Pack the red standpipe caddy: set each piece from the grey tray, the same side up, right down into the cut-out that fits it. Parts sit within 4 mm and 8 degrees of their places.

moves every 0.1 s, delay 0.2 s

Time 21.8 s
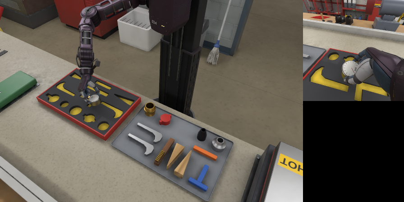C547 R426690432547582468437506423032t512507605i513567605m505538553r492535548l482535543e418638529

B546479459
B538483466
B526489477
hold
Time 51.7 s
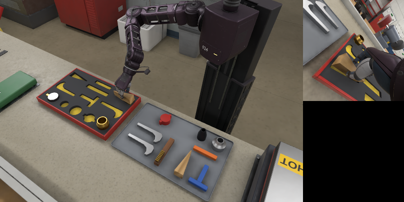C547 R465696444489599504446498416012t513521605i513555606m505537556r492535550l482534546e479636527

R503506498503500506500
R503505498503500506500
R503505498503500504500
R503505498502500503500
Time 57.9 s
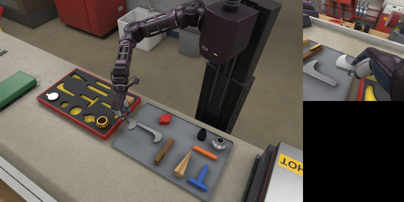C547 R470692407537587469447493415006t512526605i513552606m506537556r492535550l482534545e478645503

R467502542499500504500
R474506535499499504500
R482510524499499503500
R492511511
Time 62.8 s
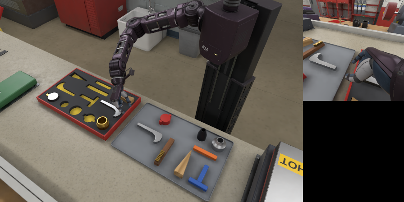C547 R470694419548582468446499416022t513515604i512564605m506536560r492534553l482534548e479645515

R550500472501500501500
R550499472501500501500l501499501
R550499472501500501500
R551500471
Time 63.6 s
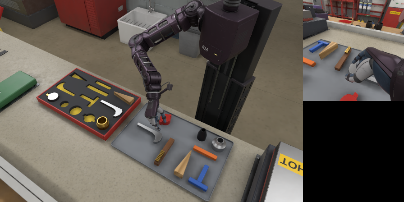C547 R513694395547583470447499415023t512515604i512564605m506537562r492534556l482533550e484658492

R551500472501500501500
R551500472501499502500
R551503472e531507459
R548507473e533506463
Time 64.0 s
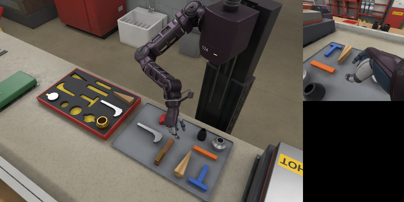C547 R530694385546584471447500415023t512515604i512564605m506537562r492534556l482533550e493664476

R540514478500500501500e531508473
R529520485
R516518492
R505513498
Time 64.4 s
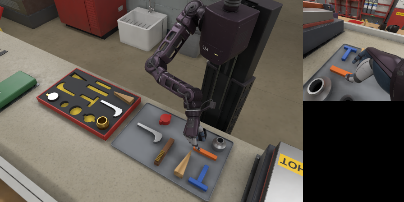C547 R550696373545585472447500415023t512515604i512564605m506537562r492534556l482533550e506667461

R500506500
hold
hold
hold
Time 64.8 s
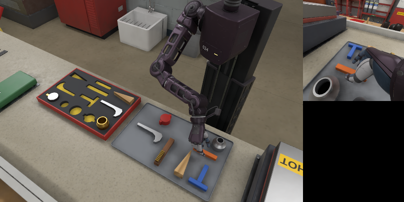C547 R556702370544585472447500415023t512515604i512564605m506537562r492534556l482533550e511670459

hold
hold
hold
R500501501
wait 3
R500505500t500505500i500495500
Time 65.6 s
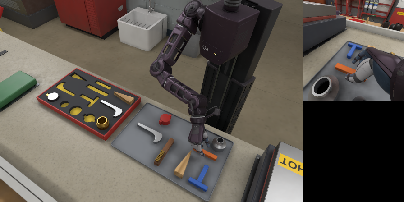C547 R556703370544585472447500415023t512515604i512564605m506537562r492534556l482533550e511670460

R499510501
R499511501i500495500
R500509500t500504500i500495500
R501505500t500504500i500495500
Rt500504500i500495500
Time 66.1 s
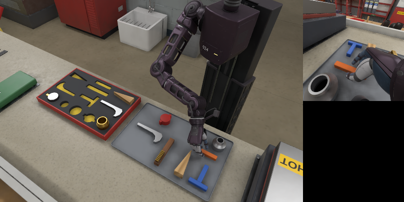C547 R555706371544585472447500415016t513519604i513559605m506537562r492534556l482533550e511671461

Rt500504500i500495500
Rt500504500i500495500
Rt500504500i501495500
Rt500501500i500498500
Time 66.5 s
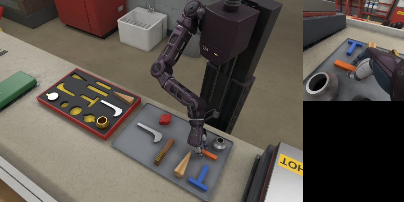C547 R555707371544585472447500415009t513523604i513554605m506537562r492534556l482533550e512672461

Rt500505499i501494498m500500499r500500498l500500499
R501497500m500500497l500500498
R501490500t500507498i501493498r500500497
R497478503501501500500m500500497l500500498
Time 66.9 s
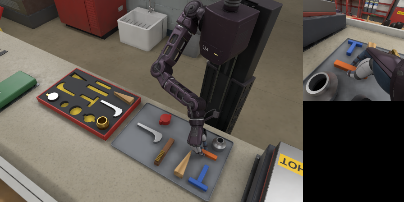C547 R555707371544585472447500415007t513524605i513552606m506537562r492534556l482533549e512672461

R489466509t501507498m500500497r500500498e481484500
R478462518501500500500r500500498l500501498
R467469527501499500500
R459479534502499500500
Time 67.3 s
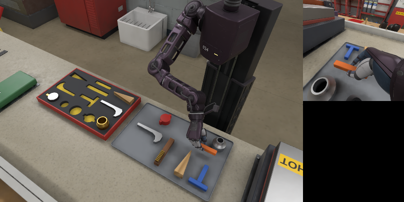C547 R552697373544585472447500415007t512525604i513552606m506537558r492533552l482533547e508669461

R456488537503500500500e464486539
R455495538503500500500r500501499e467485543
R455498538e471485547
R454499538502500500500
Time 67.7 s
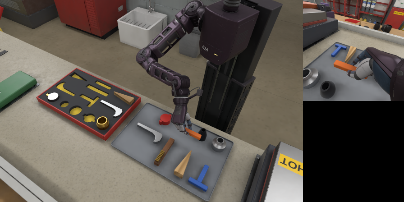C547 R536690387544586475447502415007t513525604i513552606m506537557r492533551l482534546e494663473

R454500538503500500500
R454500537503499501500
R454499537503499501500
R455499537
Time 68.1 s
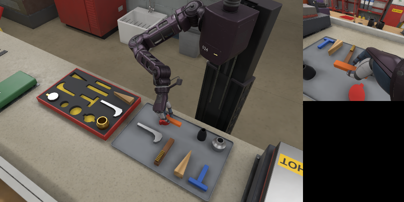C547 R517690403544587478447505415007t513525604i513552606m506537557r492534550l482534546e484657492

R455500537502500500500e493476544
R455500537503500500500
R455499537503500500500
R455499537503500500500
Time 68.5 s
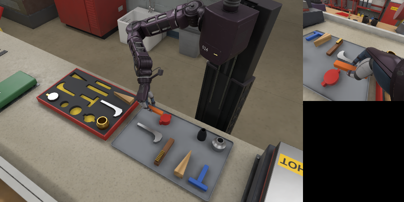C547 R497690418543588480448507415007t513525604i513552606m506537557r492534550l482534546e479648512

R455499537
R455499537502500501500
R455499537503500501500
R455499537503500500500
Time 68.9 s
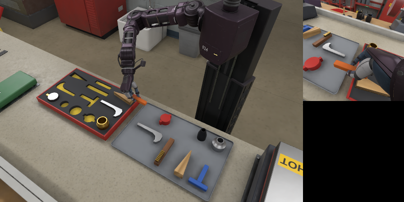C547 R481689432544588483448510415007t513525604i513552606m506537557r492534550l482534546e480641526

R455500537503500500500
R455500537
R455499537502500501500e501494505
R455499537503500501500
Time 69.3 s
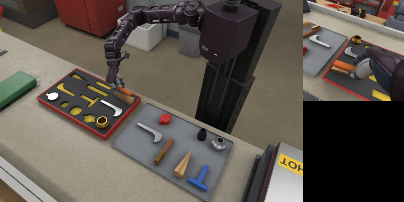C547 R459689450544589486447513416007t513525604i513552606m506537557r492534550l482534546e482637533

R455501536
R460506533502500501500
R466513528502500501500
R478517519
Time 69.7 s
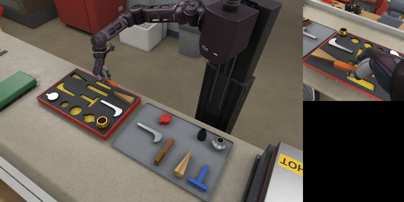C547 R441690465543589489447515416007t513525604i513552606m506537557r492534550l482534546e482636534

R491515508
R499510502
hold
R501501499501500501500
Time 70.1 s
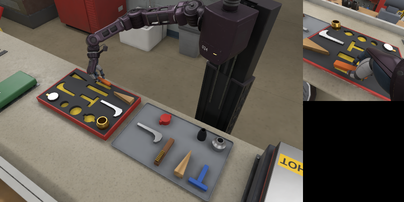C547 R432695472543590490447516417007t513525604i513552606m506537557r492534550l482534546e481639529

hold
hold
hold
hold
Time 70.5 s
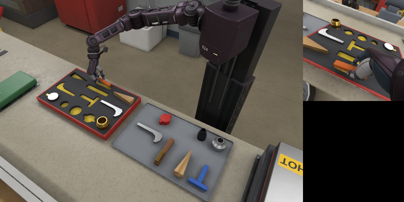C547 R432697472542590491447516417007t513525604i513552606m506537557r492534550l482534546e481640528

hold
R502498500
hold
R502498499
R502499499
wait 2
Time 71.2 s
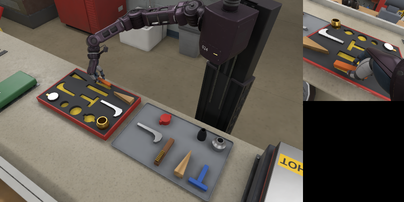C547 R433696472542590491447516417007t513525604i513552606m506537557r492534550l482534546e481639529

R501500499500500499500
R501503499500501498500t502506499
R501504498499501498500
R501505499
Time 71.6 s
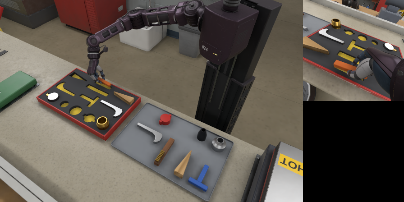C547 R433697471543590491447517417007t513525604i513552606m506537557r492534550l482534546e481640528

R502505499
R502504498500501500500
R502502497
R502502498496500500500
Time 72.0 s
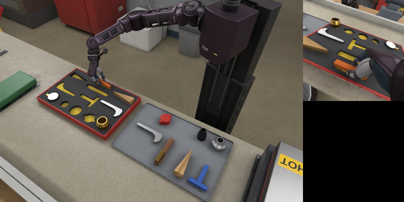C547 R433699471545589489447517417007t514525605i513552606m506537557r492534550l482534546e481641527

R502503500493500499500
R501504502490500499500
R502498499501500501500
R502497498504500501500
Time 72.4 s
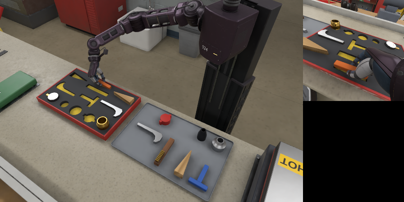C547 R433700471545588483446512417007t513525605i513552606m506537557r492534550l482534546e481643527

hold
R502499499
hold
hold
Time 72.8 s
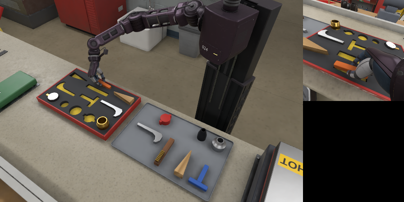C547 R433700470545588485446513417007t513525605i513551606m506537557r492534550l482534546e481643527

R502500499499500500500
R502501498498500500500
R502503498497499499500
R501504500493499499500
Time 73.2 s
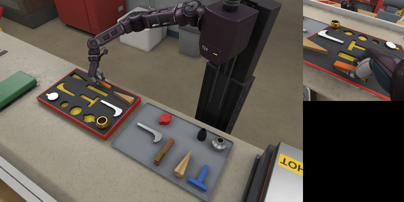C547 R433700470545588484446512417007t513525605i513551606m506537557r492534550l482534546e481643527

R501504501490500499500
R501503502490500499500
R502502502492500500500
R502501500495500500500
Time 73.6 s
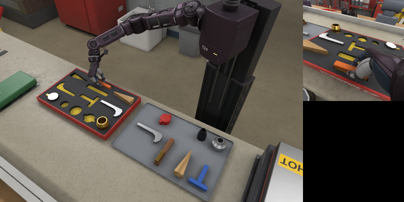C547 R432701471546585475447504415007t513524605i513551605m506537557r492534550l482534546e482645526

hold
hold
R502500499t501505499i501496499
R502498499t500501500i500499500
